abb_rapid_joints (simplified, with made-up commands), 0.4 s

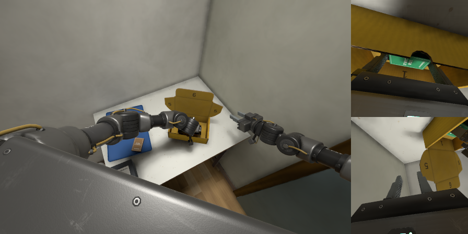R joints 57 37 -100 83 6 -10 70, 644 -149 178, 65 58 -50, -66 75 0, 40. L joints 43 9 -78 61 -29 -56 108, 581 81 28, 47 7 -88, -13 99 1, 109. Torso joints 922. Base. Head 18 56. Camera 118 22 826, 53 17 -83, 30 -95 0
T_ROB_R: MoveAbsJ [56.6,37.3,-99.7,82.7,6.2,-10.2,70.2], v10, fine, tool0;
T_ROB_R: g_MoveTo 40.3;
T_ROB_L: MoveAbsJ [43.0,8.8,-78.4,61.3,-29.3,-56.3,108.3], v10, fine, tool0;
T_ROB_L: g_MoveTo 108.9;
Set_torso [922.3];
Set_base [0.0,0.0,0.0];
Set_head [17.7,56.0];

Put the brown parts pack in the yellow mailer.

T_ROB_R: MoveAbsJ [56.6,37.4,-99.7,82.8,6.2,-10.3,70.2], v10, fine, tool0;
T_ROB_L: MoveAbsJ [43.4,10.1,-75.2,65.9,-35.1,-59.4,111.0], v50, fine, tool0;
Set_head [17.5,56.0];
